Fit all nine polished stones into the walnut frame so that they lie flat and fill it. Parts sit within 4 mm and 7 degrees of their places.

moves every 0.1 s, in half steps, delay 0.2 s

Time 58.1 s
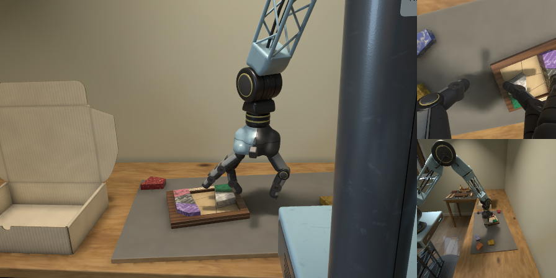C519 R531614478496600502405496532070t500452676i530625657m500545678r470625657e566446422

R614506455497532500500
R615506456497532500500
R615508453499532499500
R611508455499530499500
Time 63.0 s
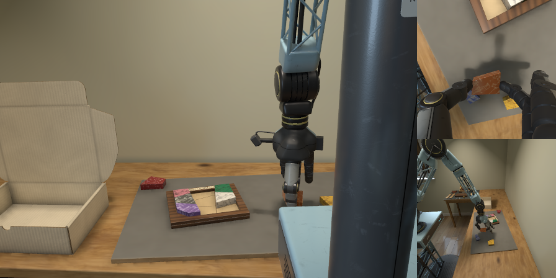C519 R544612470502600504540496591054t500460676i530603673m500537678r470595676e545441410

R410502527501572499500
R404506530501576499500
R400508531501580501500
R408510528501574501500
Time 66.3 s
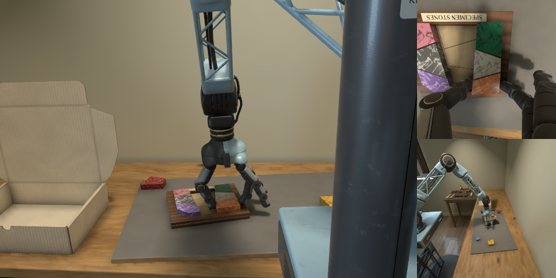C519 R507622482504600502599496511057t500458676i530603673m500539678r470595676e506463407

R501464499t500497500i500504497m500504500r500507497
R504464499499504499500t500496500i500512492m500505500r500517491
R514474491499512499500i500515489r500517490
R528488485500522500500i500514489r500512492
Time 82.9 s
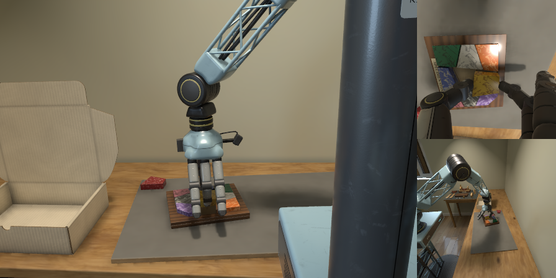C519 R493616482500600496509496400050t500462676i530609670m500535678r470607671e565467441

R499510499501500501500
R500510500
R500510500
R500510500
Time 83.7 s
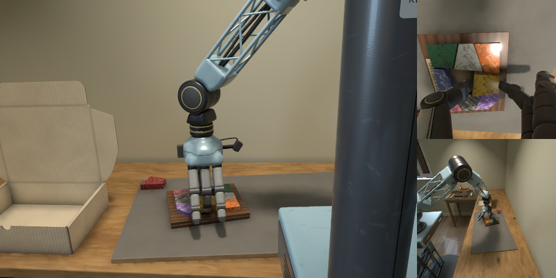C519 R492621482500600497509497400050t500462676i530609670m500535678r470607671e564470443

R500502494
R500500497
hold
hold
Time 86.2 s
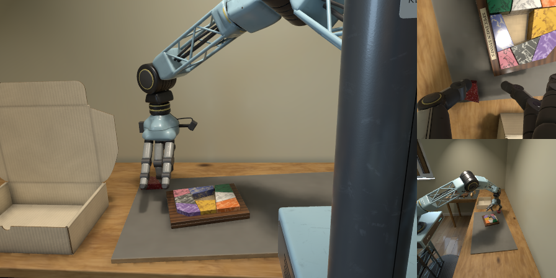C519 R459615519500600497484497401062t500456676i530624657m500541678r470623659e537500451

R474508530
R487502516504502501500
hold
hold
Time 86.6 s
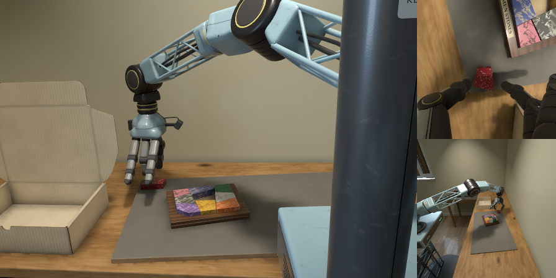C519 R452617528500600498479498402062t500456676i530624657m500541678r470623659e529511451

hold
R501516499t500503500m500497500r500502498
R503532500m500495500r500501499
R503540500t500501500m500499500r500502498
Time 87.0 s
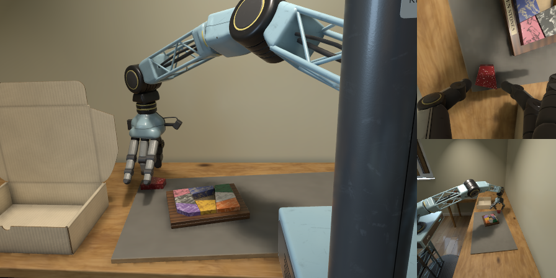C519 R451617528500600499479499402062t500457676i530624657m500541678r470623659e529511451

R500532500t500502500m500496500r500502498
R500524500t500501500m500501500r500504496
R500518500m500501500r500504496
Rm500501500
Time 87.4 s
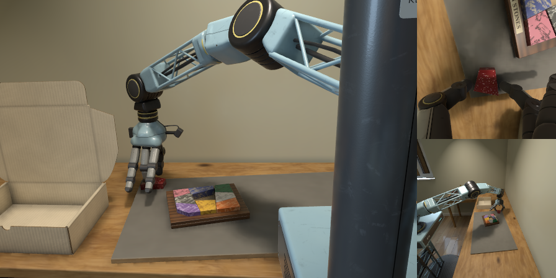C519 R452624528500600499479499402056t500459676i530624657m500538678r470622660e528515451

hold
R501498499
hold
Rt500501500m500498500r500503497
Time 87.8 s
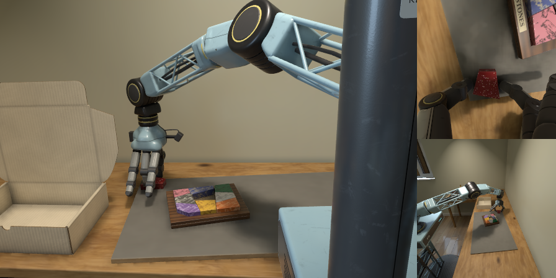C519 R452626528500600499479499402056t500459676i530624657m500539678r470622660e528516451

Rt500505500m500495500
Rr500503497
Rt500505500m500495500
Rt500505500m500495500
Rt500503500m500495499
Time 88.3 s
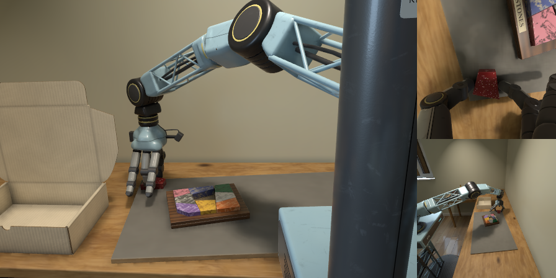C519 R452626528500600499479499402049t500462676i530624657m500535678r470621660e528516451

Rt500510497i500497502m500483495r500501499
Rt500518495i500493506m500472491r500497503
R500496500t500519494i500493506m500472490r500493505
R500484500t500519495i500492506m500472491r500492506
R500470500t500518495i500492506m500474491r500492506
R501458499t500517496i500492506m500475492r500492505
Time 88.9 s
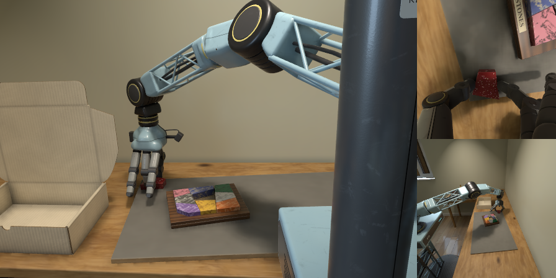C519 R452626528500600499479499402043t500465675i530618663m500532678r470615665e528515451

R503456497500504500500t500516496i500492505r500495504
R508466494500514500500i500493504m500476493r500497502
R515480490500526500500i500495503r500496502
R527488481499546499500t500515496i500494503m500477493r500498501
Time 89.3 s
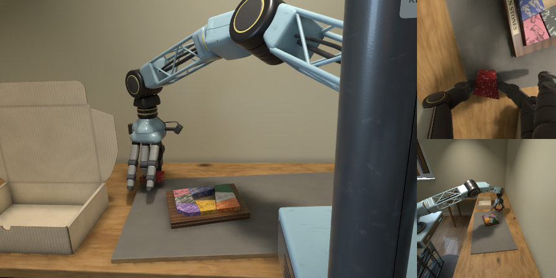C519 R452618528500600499476499403043t500465675i530607670m500532678r470607671e530509450

R535486473499564501500i500494503r500498501
R542484466500578500500r500497501e515420479
R545484463500584500500t500514496i500495502m500478493e507418470
R543488461500588500500r500496502
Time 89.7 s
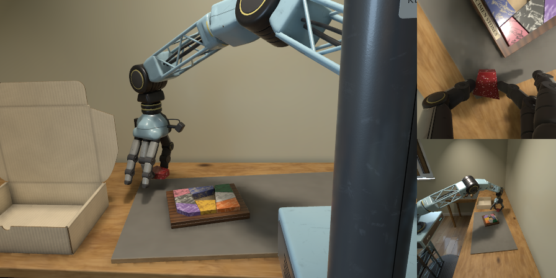C519 R458615523499600499442499418044t500465675i530600674m500532678r470604672e534496448

R548492463500590500500i500496502r500495502
R550490463499590499500
R548492460497590500500r500496502
R546496458499590499500
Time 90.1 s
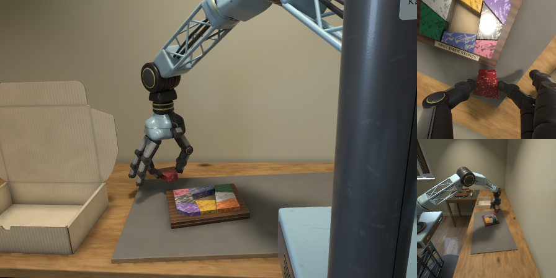C519 R467613515498600500405499470044t500465675i530596676m500532678r470598675e535481441

R548500460500592500500
R546500461500592500500
R546502461499590499500
R546504461499590499500
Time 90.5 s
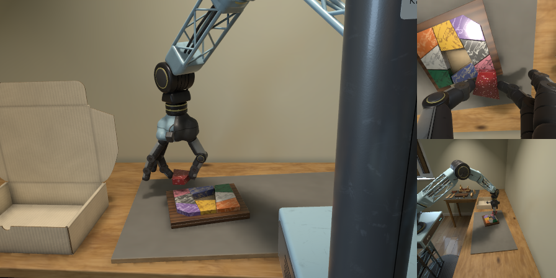C519 R477613507498600501407498537044t500465675i530595676m500532678r470595676e534469433

R545508460499588499500
R542508466500580500500
R535508473500566500500
R524506478499548499500
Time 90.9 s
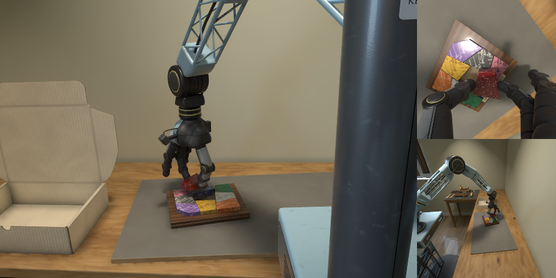C519 R487614498499600501449499586044t500465675i530595677m500532678r470595676e530463426

R515506487499530499500
R507504493500514500500
hold
hold
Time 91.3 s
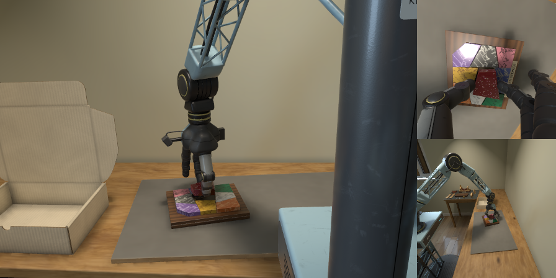C519 R491616495499600501478499598044t500465675i530595677m500532678r470595676e529461424

hold
R500500500
R500504500
R501508501
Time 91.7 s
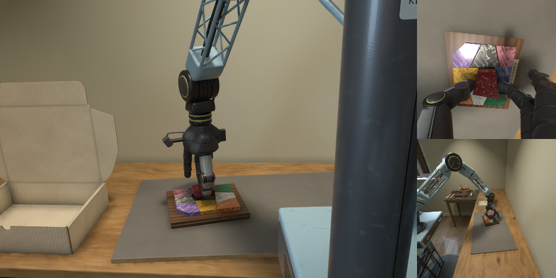C519 R491616494499600501478499598044t500465675i530595677m500532678r470595676e528461424

R501510501501500501500
R500510500
R501506499
hold
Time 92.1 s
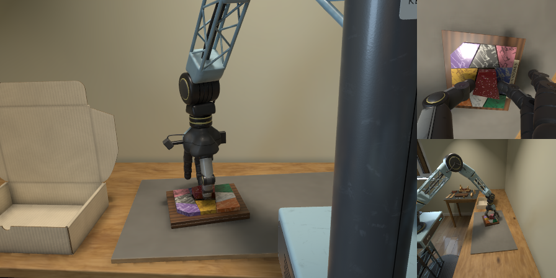C519 R491618495499600502478498598044t500465675i530595677m500532678r470595676e528462424

hold
Rt500513497m500480494
Rt500506499m500491498
R500498500t500499500m500500501
R500494500m500501500
R500486500t500499500
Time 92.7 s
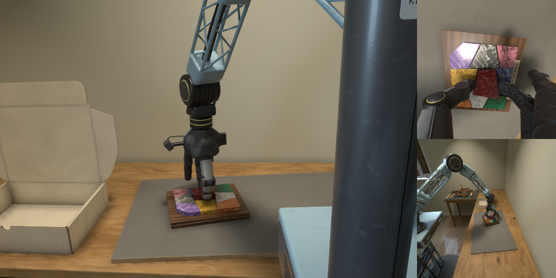C519 R491619495499600502478498598045t500465676i530595677m500533678r470595676e528462425

R501476499t500499500i500504498m500502499r500504498
R501468499t500495500i500516491m500506500r500516491
R504462499t500491500i500517491m500509500r500522487
R515464496t500489500i500516490m500510500r500519487
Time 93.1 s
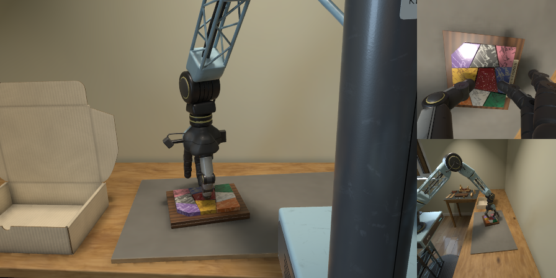C519 R492615494499600502478498598048t500463676i530597675m500534678r470597675e529460423

R530468490t500488500i500514490m500511500r500512490
R554462482499500499500t500487500i500510492m500512500r500505496
R573456474t500487500i500508493m500512500
R592450469t500487500m500512500
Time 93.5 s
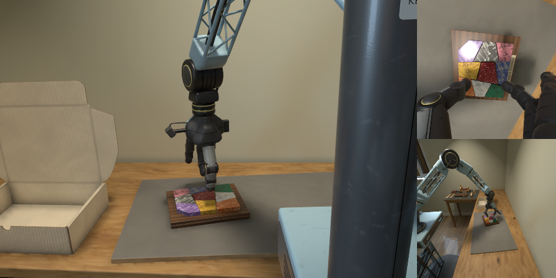C519 R496608493499600502478498598072t500452676i530619662m500547678r470616664e534453419

R597452466t500488500i500505496m500511500r500505496
R600460466t500488500m500511500r500504496
R600468466496500499500t500487500i500503497m500511500
R589478469t500491500
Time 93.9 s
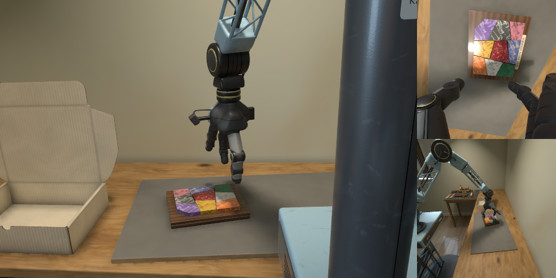C519 R515598486499600502478498598101t500437676i530623659m500561678r470622659e547441411

R572486475t500495500
R551494482t500499500
R532498490
R515500496
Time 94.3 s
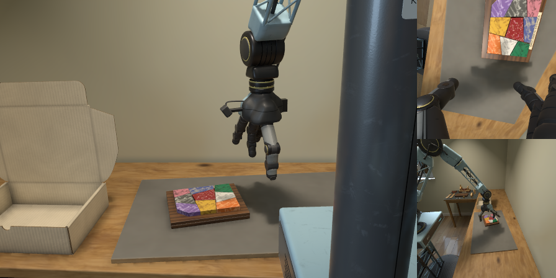C519 R532594480499600501478499598119t500428676i530625657m500570678r470624657e556436407

hold
R500500500499500499500
hold
hold
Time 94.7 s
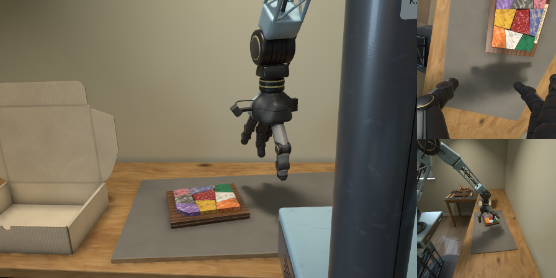C519 R535593479499600500478499598119t500428676i530625657m500570678r470624657e556435406

hold
hold
hold
hold
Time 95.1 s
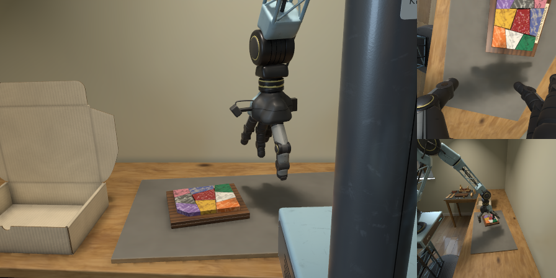C519 R535593479500600500478500598119t500428676i530625657m500570678r470624657e556436407

hold
hold
hold
hold
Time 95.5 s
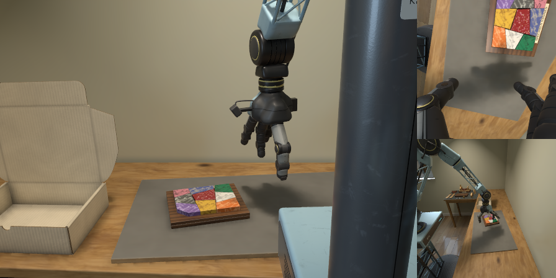C519 R535593479500600500478500598119t500428676i530625657m500570678r470624657e556436407

hold
hold
hold
hold
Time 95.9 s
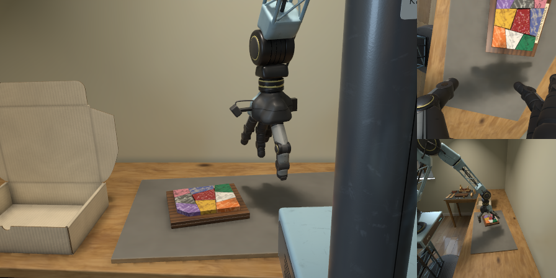C519 R535593479500600500478500598119t500428676i530625657m500570678r470624657e556436407

done
